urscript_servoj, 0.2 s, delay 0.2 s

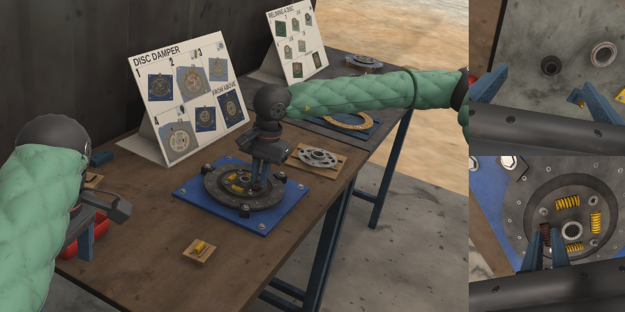R joints -40 101 38 118 -84 84 -44, 612 -524 54, 0 0 -100, 98 -20 0, 13. L joints 97 35 -83 102 98 -99 69, 753 71 176, 0 0 -100, 0 100 0, 110. Torso joints 572. Camera 406 534 707, 22 -85 -48, -94 -32 12
servoj([-0.6942, 1.7582, 0.6604, 2.0577, -1.4732, 1.4614, -0.7648]) # right
rq_move(226) # right
servoj([1.7003, 0.6046, -1.4558, 1.7886, 1.7112, -1.7278, 1.2016]) # left
rq_move(0) # left
set_torso([0.572])

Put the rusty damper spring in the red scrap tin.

servoj([-0.7365, 1.9070, 0.7143, 2.0042, -1.3742, 1.4129, -0.7895]) # right
rq_move(255) # right
servoj([1.7005, 0.6046, -1.4555, 1.7868, 1.7118, -1.7283, 1.1998]) # left
set_torso([0.571])
